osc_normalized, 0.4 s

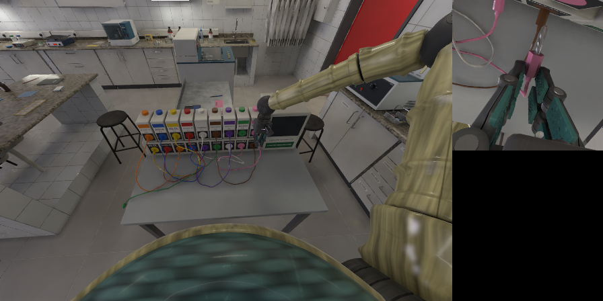R 724 -229 180, 1 0 -100, 1 -100 0, 16. Camera 129 -6 776, 67 -5 -74, -7 -100 0

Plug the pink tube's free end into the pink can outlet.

[0.086, -0.010, -0.010, 0.001, -0.009, -0.016, 1.00]
